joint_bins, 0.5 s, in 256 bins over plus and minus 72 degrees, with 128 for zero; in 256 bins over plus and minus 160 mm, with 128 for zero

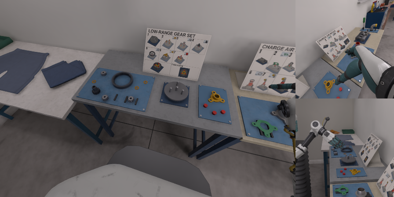R joints 16 44 133 14 -96 102, 481 -387 303, 67 25 -70, 36 -93 2, 96, tips 15 -12 123, 21 106 124, 4 106 125, -13 107 122, -28 104 102. Torso joints 401. Base. Head 17 54. Camera 66 11 625, 55 18 -82, 29 -96 -1

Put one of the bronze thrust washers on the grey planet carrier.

127 130 128 129 129 130 255 128 128 128 128 128 128 128 128 128 128 128 128 128 128 128 128 118 233 143 128 128
